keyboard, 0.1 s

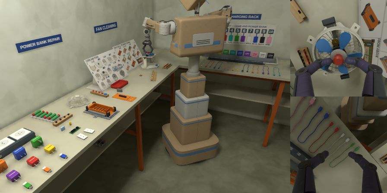R 610 540 2161, 0 100 0, -96 0 -27, 52, tips 0 -35 146, 0 34 147. L 9 584 2197, 0 100 1, -83 0 56, 30, tips 0 24 130, 0 -23 130. Base. Camera 1587, -2 46 89, 100 4 0

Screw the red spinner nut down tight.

L> a1 f1 q12
